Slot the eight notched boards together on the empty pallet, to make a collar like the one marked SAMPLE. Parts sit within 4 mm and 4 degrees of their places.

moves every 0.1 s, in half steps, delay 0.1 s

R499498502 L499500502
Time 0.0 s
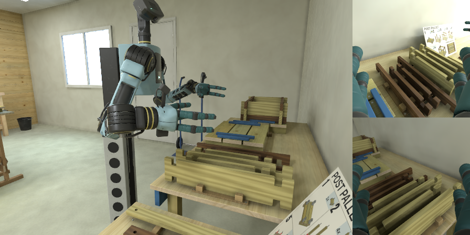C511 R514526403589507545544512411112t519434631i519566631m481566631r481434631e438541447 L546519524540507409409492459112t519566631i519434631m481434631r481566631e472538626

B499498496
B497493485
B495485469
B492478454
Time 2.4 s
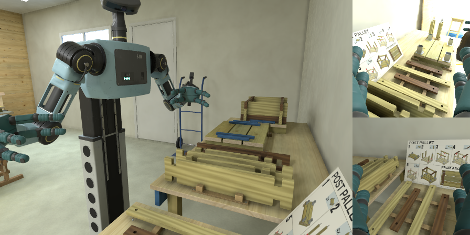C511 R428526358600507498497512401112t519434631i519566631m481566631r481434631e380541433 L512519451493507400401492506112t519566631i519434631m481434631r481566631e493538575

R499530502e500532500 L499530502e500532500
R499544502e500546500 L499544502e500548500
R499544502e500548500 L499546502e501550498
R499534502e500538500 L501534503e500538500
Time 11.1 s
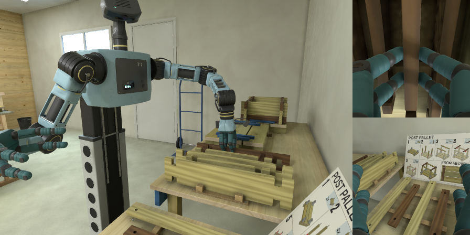C511 R428535358600507498498512401112t519434631i519566631m481566631r481434631e380550433 L555573468508600496455500411011t519513630i519486631m481486631r481514631e541498544

L535416584504500500500
L545446609
L552474626505500498500
L556488632505500498500
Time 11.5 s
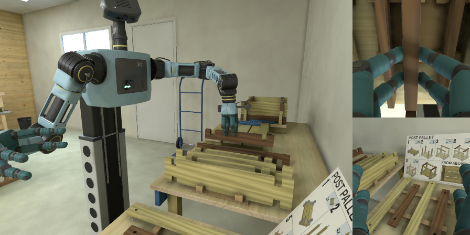C511 R428535358600507498498512401112t519434631i519566631m481566631r481434631e380550433 L559560476509600497455501411011t519513630i519486631m481486631r481514631e540492555

L557494635505500498500
L557498635505500498500e466494588
L554498635506500496500e464490583
L554498635
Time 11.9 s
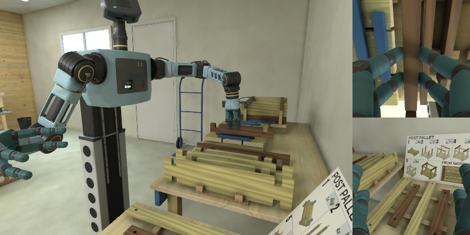C511 R428534358600507498498512401112t519434631i519566631m481566631r481434631e380550433 L568558497509600499455503411011t519513630i519486631m481486631r481514631e536491570

L552498635506500496500
L552498635
L552500635506500496500
L552500635
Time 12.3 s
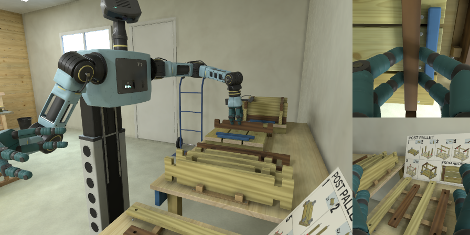C511 R428534358600507498498512401112t519434631i519566631m481566631r481434631e380550433 L578557521511599502454506411011t519513630i519486631m481486631r481514630e529490582

L550498636506498496500
L550498636
L548498635506500496500
L548498635506500496500
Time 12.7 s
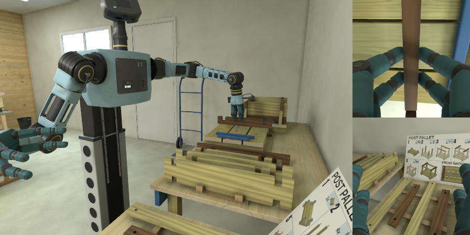C511 R428534358600507498498512401112t519434631i519566631m481566631r481434631e380550433 L586558542512599504455509411011t519513630i519486631m481486631r481514630e523491590

L545498636506500496500
L547498636506500496500t500474486i500539471
L545498636
L545498636506500496500
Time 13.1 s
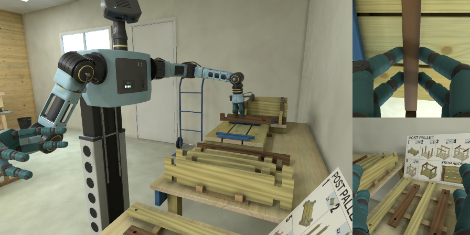C511 R428534358600507498498512401112t519434631i519566631m481566631r481434631e380550433 L594558564513599507455512412011t519513630i519486631m481486631r481514630e519491594

L543502630
L540508622506500496500
L533518596504500495500
L522526569
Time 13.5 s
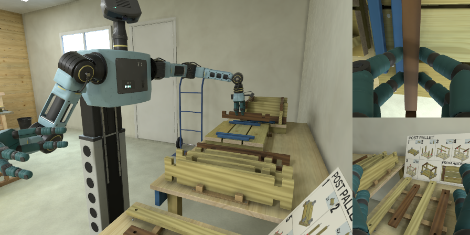C511 R428534358600507498498512401112t519434631i519566631m481566631r481434631e380550433 L601558585514599509455514412011t519513630i519486631m481486631r481514630e519491593

L513522537
hold
hold
hold
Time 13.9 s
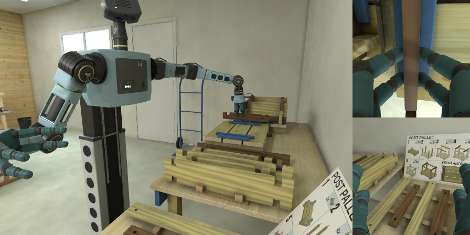C511 R428534358600507498497512401112t519434631i519566631m481566631r481434631e380550433 L604562594515598510455516412011t519513630i519486631m481486631r481514630e521492591

hold
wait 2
L497496496
hold
hold
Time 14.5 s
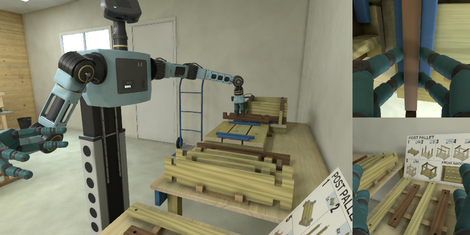C511 R428534358600507498497512401112t519434631i519566631m481566631r481434631e380550433 L604562594515598510455516412011t519513630i519486631m481486631r481514630e521492591

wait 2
L496504498503500499500
L495510497505500498500
L495512497506500496500
L496510498
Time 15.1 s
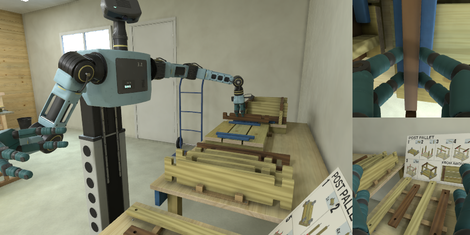C511 R428534358600507498497512401112t519434631i519566631m481566631r481434631e380550433 L604563593516598511455517412011t519513630i519486631m481486631r481514630e521493592

L496506498
L495502496
L495500496
L495500496499500502500
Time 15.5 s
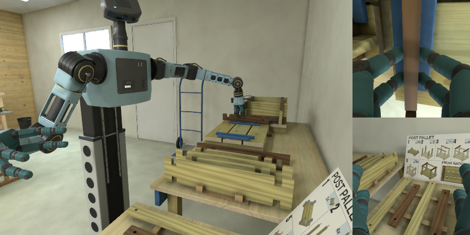C511 R428534358600507498497512401112t519434631i519566631m481566631r481434631e380550433 L604565593517598513455519413011t519513630i519486631m481486631r481514630e521493592

L497504501494500504500
L500506504488500507500
L503510508480500510500e525500477
L504512511477500511500
